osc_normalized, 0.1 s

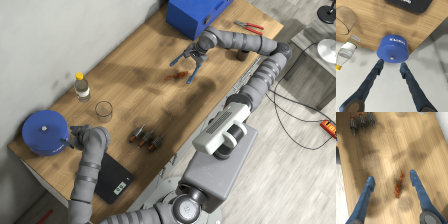R 360 -384 136, 26 39 -89, 95 -27 16, 105. L 594 188 219, 64 -4 -77, 5 100 -1, 50. Camera 75 560 1688, 14 -42 -90, -87 -49 10

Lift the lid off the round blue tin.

[0.013, -0.099, -0.058, 0.071, 0.026, -0.145, -0.69, 0.099, 0.011, -0.043, -0.008, -0.059, -0.010, 0.19]
